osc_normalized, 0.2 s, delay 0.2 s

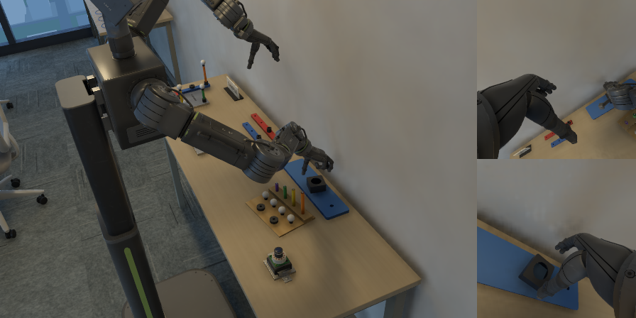R 584 -155 92, -1 0 -100, 96 -27 -1, 79, tips 13 -6 104, 20 85 105, 5 85 105, -8 34 56, -18 33 50. L 474 -15 482, 0 0 -100, -100 0 0, 81, tips 13 10 103, 18 -89 104, 3 -90 105, -11 -90 102, -24 -88 86. Base. Camera -116 -1227 1079, 29 76 -58, 90 -42 -9

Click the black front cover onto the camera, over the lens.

[0.000, 0.000, 0.000, 0.000, 0.000, 0.000, -0.98, 0.001, -0.009, 0.001, 0.001, 0.010, 0.001, 0.000, 0.000, 0.000, 0.000, -0.006, 0.006, 0.000, 0.000, 0.000, 0.000, 0.000, 0.000, 0.000, 0.000, 0.000, -1.00, 0.000, 0.000, 0.000, 0.000, 0.000, 0.000, 0.000, 0.000, 0.000, 0.000, 0.000, 0.000, 0.000, 0.000, 0.000, 0.000, 0.000, 0.000]
